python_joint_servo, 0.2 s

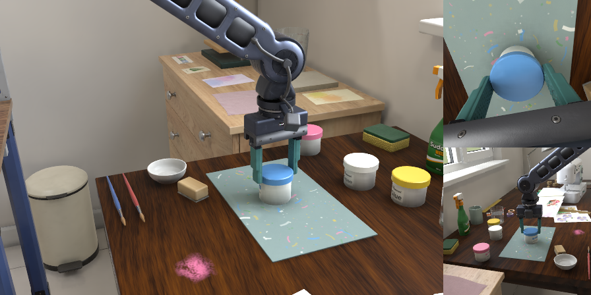R joints -67 57 16 71 -17 54 -102, 367 788 62, 0 0 -100, 12 -99 0, 68. Camera 1132 435 486, -87 28 -40, 32 95 -3
arm.servo_j([-1.161, 1.002, 0.279, 1.242, -0.294, 0.937, -1.773])
arm.gripper.move(0.068)

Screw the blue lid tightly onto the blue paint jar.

arm.servo_j([-1.210, 1.012, 0.189, 1.250, -0.206, 0.899, -1.423])
arm.gripper.move(0.058)
